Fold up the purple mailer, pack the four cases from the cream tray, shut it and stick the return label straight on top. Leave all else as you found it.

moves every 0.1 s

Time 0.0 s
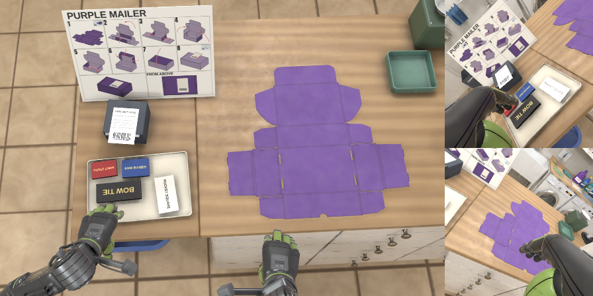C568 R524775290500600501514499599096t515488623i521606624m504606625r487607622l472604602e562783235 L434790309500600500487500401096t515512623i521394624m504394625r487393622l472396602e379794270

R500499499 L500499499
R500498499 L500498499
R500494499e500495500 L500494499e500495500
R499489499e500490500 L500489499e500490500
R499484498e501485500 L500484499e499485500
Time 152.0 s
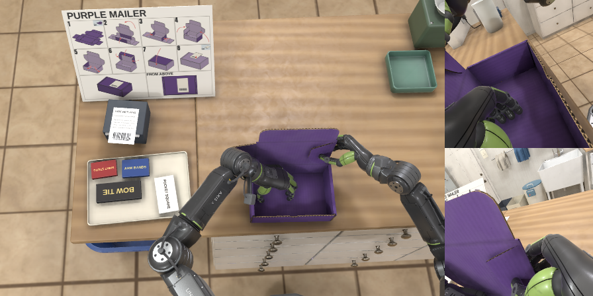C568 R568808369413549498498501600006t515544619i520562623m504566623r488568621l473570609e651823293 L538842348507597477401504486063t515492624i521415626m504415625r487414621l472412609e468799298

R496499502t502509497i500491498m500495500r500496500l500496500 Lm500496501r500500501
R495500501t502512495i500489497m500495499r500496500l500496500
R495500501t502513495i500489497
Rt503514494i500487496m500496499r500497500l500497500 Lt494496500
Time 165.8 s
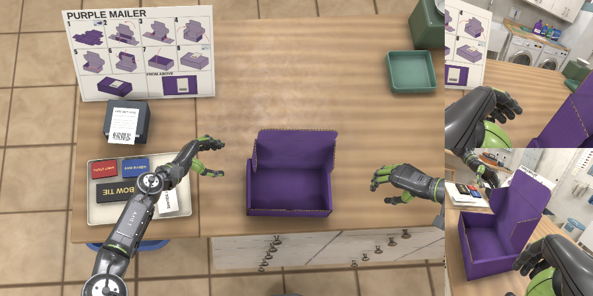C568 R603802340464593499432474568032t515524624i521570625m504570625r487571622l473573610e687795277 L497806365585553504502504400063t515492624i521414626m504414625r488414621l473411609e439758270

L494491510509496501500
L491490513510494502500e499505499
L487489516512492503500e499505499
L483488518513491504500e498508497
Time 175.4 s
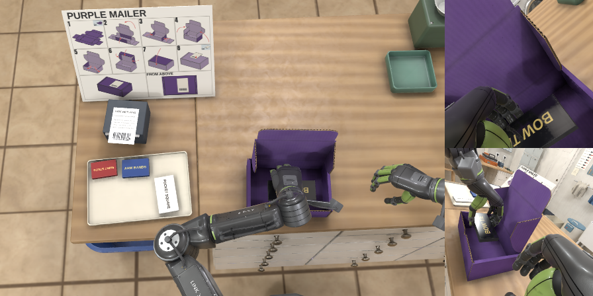C568 R603802340464593499432474568032t515524624i521570625m504570625r487571622l473573610e687795277 L545820347500600503497503400051t515489625i521424625m504424625r487424622l472428609e472792303

L499499500
L498499500
hold
L498499499
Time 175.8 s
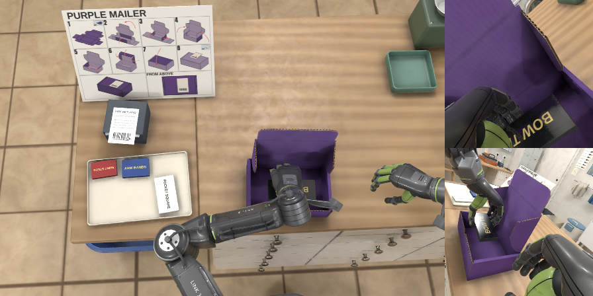C568 R603802340464593499432474568032t515524624i521570625m504570625r487571622l473573610e687795277 L545820348500600502497502400051t515489625i521424625m504424625r487424622l472428609e472792303

hold
hold
L499518509
L499538517
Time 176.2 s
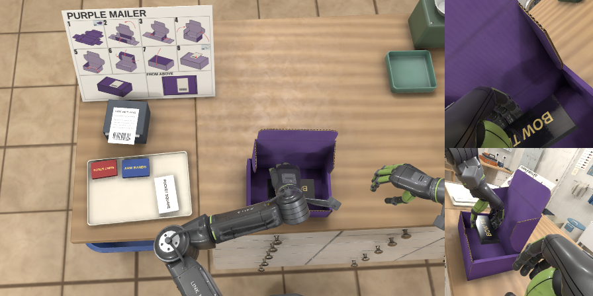C568 R603802340464593499432474568032t515524624i521570625m504570625r487571622l473573610e687795277 L545825351500600502497502400051t515489625i521424625m504424625r487424622l472428609e472793303

L499546514e501519493
L499543505e500517492
L499532500
L499519498t499485498i500507499
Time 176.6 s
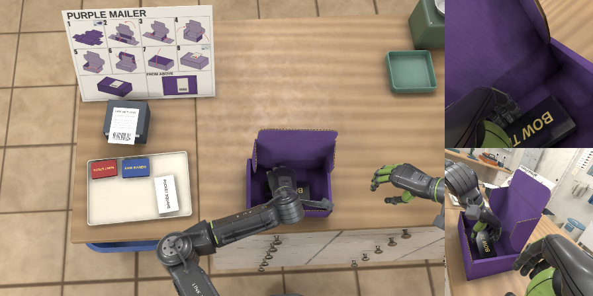C568 R603802340464593499432474568032t515524624i521570625m504570625r487571622l473573610e687795277 L545841353500600502497502400051t515489625i521424625m504424625r487424622l472428609e472801300

L500507498t500495500i500502500m500502500r500501500
L499501499t500501500i500499500m500499500r500499500l500499500
Lt500503500i500497500m500496500r500496500l500496500
Lt500504500i500495500m500494500r500494500l500494500
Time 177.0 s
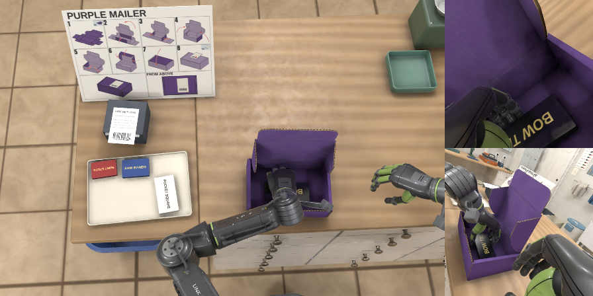C568 R603802340464593499432474568032t515524624i521570625m504570625r487571622l473573610e687795277 L545843353500600503497503400056t515492624i521422626m504421625r487422622l472425609e472802299

Lt500506500i500490500m500490500r500490500l500484500
Li500492500m500493500l500487500
Lt500503500i500495500
Lt500498500
Lt500496500
hold
Lt500496500i500501500
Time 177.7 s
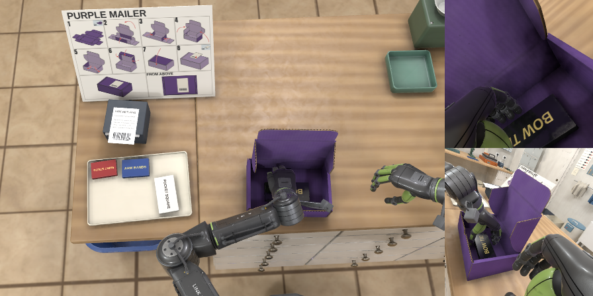C568 R603802340464593499432474568032t515524624i521570625m504570625r487571622l473573610e687795277 L545843353500600502497502400066t515495624i521413626m504413625r487413622l472411609e472802299

L499496499
L499477499
L499457497t500502500i500497500m500497500r500497500l500499500
L497450492t500503500
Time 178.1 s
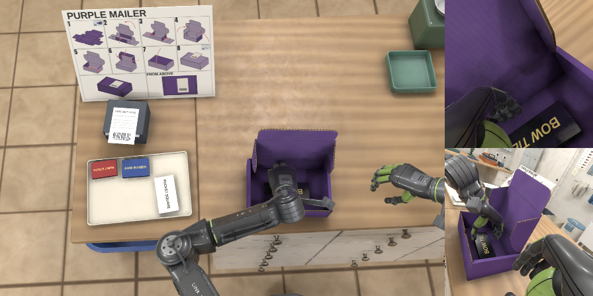C568 R603802340464593499432474568032t515524624i521570625m504570625r487571622l473573610e687795277 L544833353500600503497503400064t515492625i521414626m504413625r487412622l472411609e472798301

L493456485e494478505
L484467473499500500500t500502500l500498499e484482496
L476479465498501500500
L466487468498507500500
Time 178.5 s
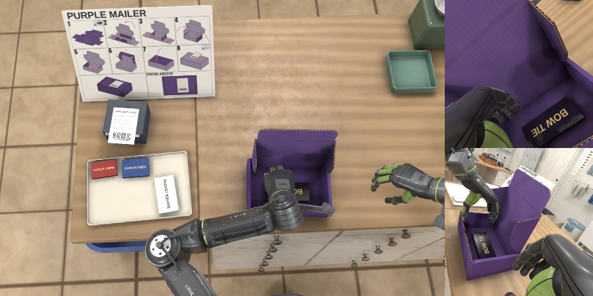C568 R603802340463593499432474568032t515524624i521570625m504570625r487571622l473573610e687795277 L539819343500600502497502400070t515495625i521411626m504411625r487410622l472409608e465791299

L459491477498513500500l500501501
L452495487499518500500
L448498494500521500500
L446498500500522500500l500499500
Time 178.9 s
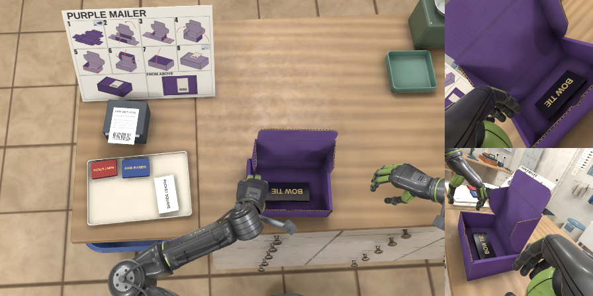C568 R603802340463593499432474568032t515524624i521570625m504570625r487571622l473573610e687795277 L519817337500600500472500404070t515496625i521411626m504411625r487410622l473410609e445787280

L447498503500523499500
L448498507501523499500
L448498511501524500500
L449498513501524500500
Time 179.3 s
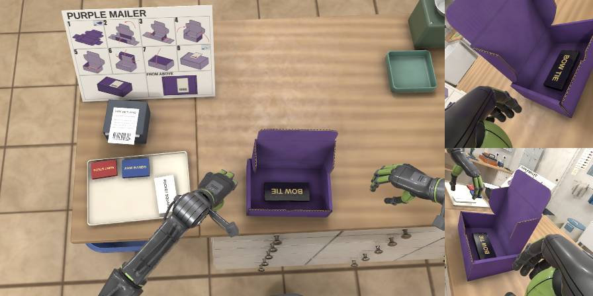C568 R602802340464593499432474568032t515524624i521570625m504570625r487571622l473573610e687795277 L496816340501600500441501419070t515496625i521411626m504411625r487410622l473409609e436781262

L449498515501524500500
L449499515501525500500
L450500514501525500500
L450499514501525500500e510502527
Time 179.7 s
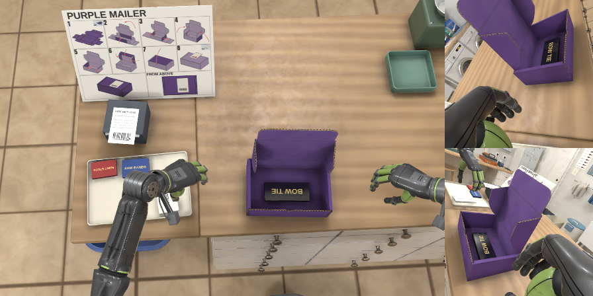C568 R602802340464593499432474568032t515524624i521570625m504570625r487571622l473573610e687795277 L474816347502600501416502445070t515496625i521411626m504411625r487410622l473409609e437782264

L451499514501524501500e514500535
L456499513501521501500e516495536
L462499511500519501500e520492538
L469498508500516501500
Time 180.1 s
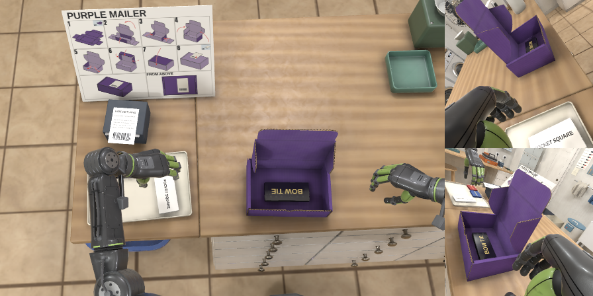C568 R602802340464593499432474568032t515524624i521570625m504570625r487571622l473573610e687795277 L455816353503600501403503474070t515496625i521411626m504411625r487410622l473409609e443781279

L483498504500509501500
L495499500500503502500
hold
hold
